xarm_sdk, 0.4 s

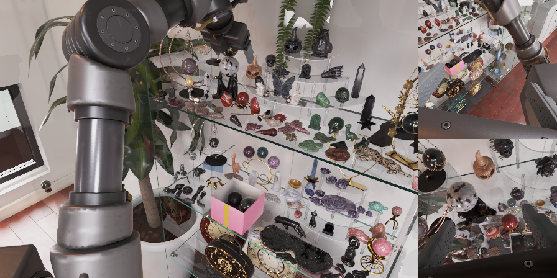R 647 -534 1416, 60 -38 -71, -61 -78 -11, 90. L 315 47 1518, -3 -90 -43, -96 14 -22, 110. Camera -170 -380 1620, 86 -9 -50, -10 -99 -1
right.set_servo_cartesian([647.4, -534.2, 1415.6, -171.5, -44.5, -44.2])
right.set_gripper_position(695)
left.set_servo_cartesian([315.0, 46.8, 1517.7, -153.1, -60.9, -122.3])
left.set_gripper_position(850)

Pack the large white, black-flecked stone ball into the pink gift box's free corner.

right.set_servo_cartesian([683.3, -520.4, 1411.4, -177.7, -47.6, -26.0])
left.set_servo_cartesian([314.8, 47.1, 1517.8, -153.1, -60.9, -122.3])
